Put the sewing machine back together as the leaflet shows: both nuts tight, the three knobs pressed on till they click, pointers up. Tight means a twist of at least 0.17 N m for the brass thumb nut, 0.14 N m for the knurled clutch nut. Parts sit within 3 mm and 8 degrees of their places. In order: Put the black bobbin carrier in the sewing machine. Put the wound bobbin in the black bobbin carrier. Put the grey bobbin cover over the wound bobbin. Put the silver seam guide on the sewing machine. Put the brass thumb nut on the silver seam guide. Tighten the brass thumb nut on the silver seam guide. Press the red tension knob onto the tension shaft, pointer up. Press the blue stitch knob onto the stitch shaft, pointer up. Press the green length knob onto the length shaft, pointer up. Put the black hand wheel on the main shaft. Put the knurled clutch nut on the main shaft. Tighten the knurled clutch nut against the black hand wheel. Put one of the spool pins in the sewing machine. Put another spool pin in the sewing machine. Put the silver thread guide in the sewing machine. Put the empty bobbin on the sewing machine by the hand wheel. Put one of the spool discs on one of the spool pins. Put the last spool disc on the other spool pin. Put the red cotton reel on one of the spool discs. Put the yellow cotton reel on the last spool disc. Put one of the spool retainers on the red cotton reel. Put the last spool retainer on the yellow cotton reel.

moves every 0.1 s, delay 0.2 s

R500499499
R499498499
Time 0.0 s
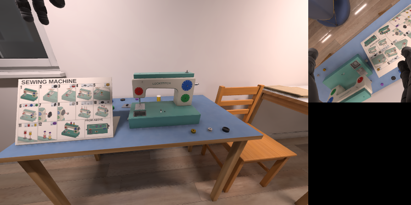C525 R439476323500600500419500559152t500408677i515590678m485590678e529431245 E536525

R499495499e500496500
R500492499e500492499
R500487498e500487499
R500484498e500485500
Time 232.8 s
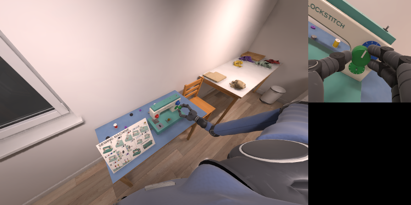C546 R572704427442510581569453555028t500475676i515524677m485526678e663601324 E480545

R502537517504502505500e464552508
R496523515503502502500
R495511510
R497504503500501500500
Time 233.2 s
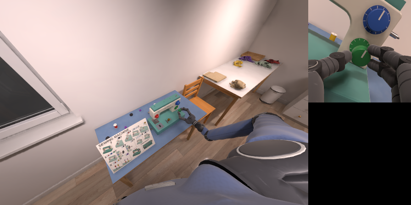C546 R574720434442500581573456553028t500475676i515524677m485526678e650622327 E480545

hold
hold
R496495501501501500500
R492493504
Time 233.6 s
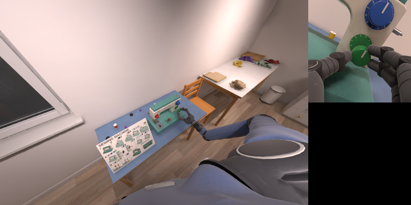C546 R573722436442500582573456552028t500475676i515524677m485526678e648623327 E480545

R491494506
R493496506
R496497504
R497497502
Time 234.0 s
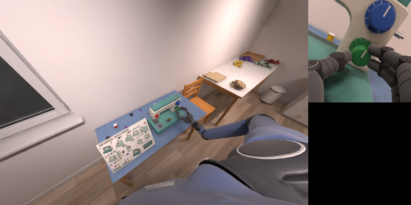C546 R570720438443499582574456551028t500475676i515524677m485526678e648624328 E480545

R497498502
R497498502
R497498502
R497498502
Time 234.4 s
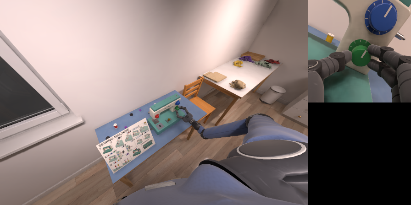C546 R569720440443499582574456551028t500475676i515524677m485526678e647624329 E480545

R498498501
hold
hold
R498498501t500525490i500480493m500477492
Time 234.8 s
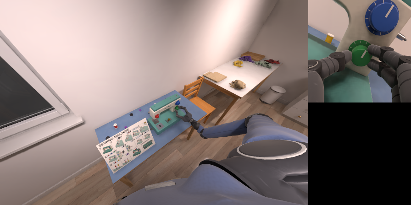C546 R569720441443499582574456551028t500475676i515524677m485526678e646624329 E480545

R496498503t500526489m500477491
R496498504
R496498504
R496498504
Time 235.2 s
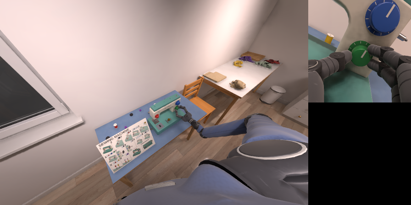C546 R568720442443499582574456551027t500475676i515523677m485526678e646625329 E480545

R495498505
R494498507
R493498509
Rt500527489i500480493m500479493e492503506
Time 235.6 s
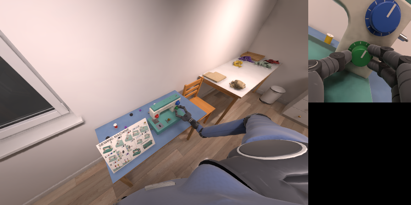C545 R567720443443499582574456551027t500475676i515523677m485525677e645625330 E480545

hold
hold
hold
R496498505
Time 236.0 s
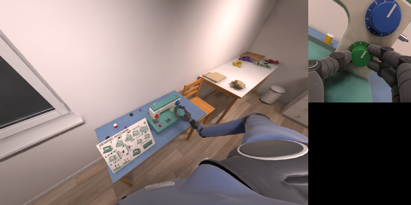C545 R567720444443499582574456551027t500475676i515523677m485525677e644625331 E480545

R498498502
R500499499
R501499497
R501499497
R500499497
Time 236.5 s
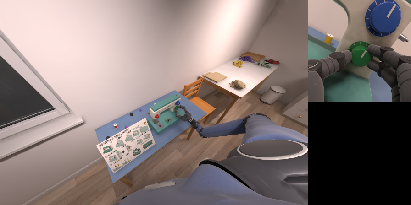C546 R568720442443499582574456551027t500475676i515523677m485526677e645625330 E480545

hold
hold
R499499499t500514495i500489497m500489497
R499499500t500500499i500499500m500499500
Rt500499500i500501500m500501500
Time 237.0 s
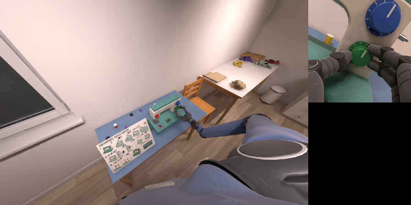C546 R568720442443499582574456551028t500475676i515524677m485526678e645625330 E480545

R500499498t500498500i500503500m500503500
R505499490t500497500i500504500m500504500
R512499481t500492500i500509500m500508500
R517498475t500491500i500511500m500508500e510496492
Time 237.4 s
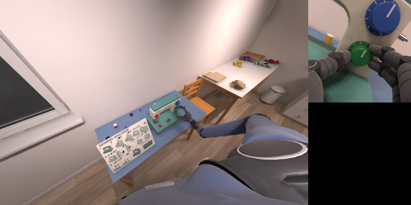C546 R568720441443499582574456551034t500471676i515527678m485529678e646625329 E480545

R516498475501500500500i500508500
R509498484
hold
hold
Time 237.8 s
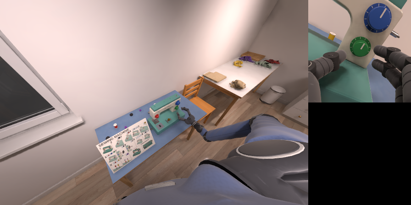C546 R575720432443499582574455551051t500463676i515536678m485536678e650622326 E480545

hold
hold
hold
R500497498
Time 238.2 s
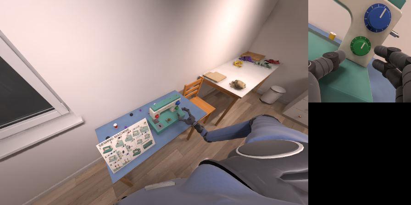C546 R574720432443499582574456551052t500462676i515537678m485537678e650622326 E480545

hold
hold
hold
R505496489t500498500i500502500m500501500
R512492479
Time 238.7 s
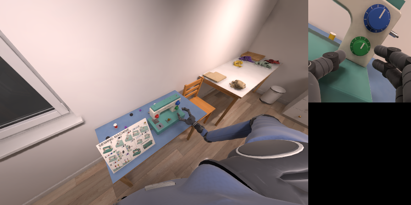C546 R575720432443499582574455551052t500462676i515537678m485537678e650622326 E480545

R516480470i500501500
R516466466m500501500e526468489
R516451467e531455489
R515441472e532448487
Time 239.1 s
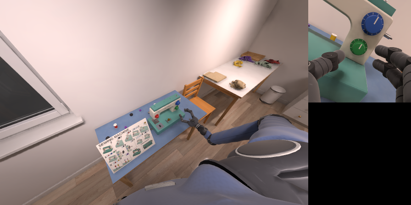C546 R580712421443499582574455551055t500461676i515538678m485538678e659613321 E480545

R515439478e529448486
R517443482
R516455485
R514467487
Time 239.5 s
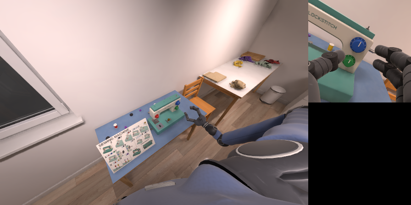C546 R587689411444500583574455550055t500461676i515538678m485538678e672590315 E480545

R508483492
R502493497
R499498499
hold
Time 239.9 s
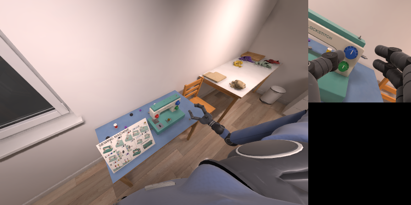C545 R591680408443499582574455551055t500461676i515538678m485538678e676582312 E480545

hold
hold
hold
B500497502
B500494504
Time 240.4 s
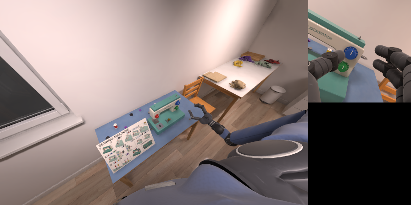C546 R591680408443499582574455551055t500461676i515538678m485538678e676582312 E480545

B500491505
B500488506
B500485508
B501482510
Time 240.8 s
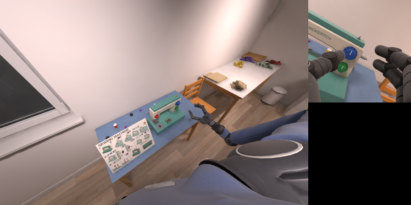C545 R592680408443499582574455551055t500461676i515538678m485538678e676582312 E480545

B501480512
B500477513
B500474515
B501472516
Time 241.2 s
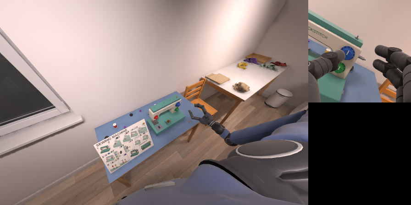C546 R592680408443499582574455551055t500461676i515538678m485538678e676582312 E480545

B501469517
B501467518
B501465520
B501463521
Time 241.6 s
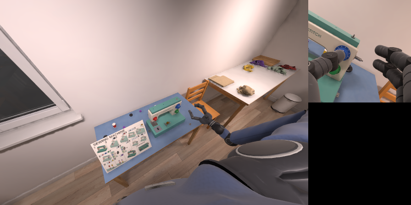C545 R592680408443499582574455551055t500461676i515538678m485538678e676582312 E480545

B501462522
B501460522
B501459523
B502458524
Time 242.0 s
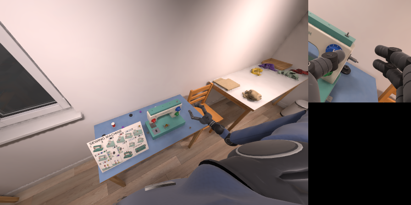C545 R591680408443499582574455551055t500461676i515538678m485538678e676582312 E480545

B502458524
B501457524
B501456525
B502456525
